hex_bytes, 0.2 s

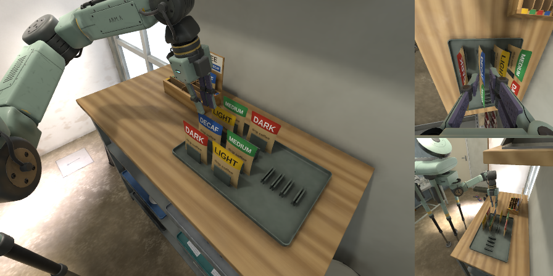R -2 325 454, 26 97 -1, 68 -18 71, 21. Base. Camera 502, 1 71 71, 100 -2 0

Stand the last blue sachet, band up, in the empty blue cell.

7F47FF86B800800800D22800800800
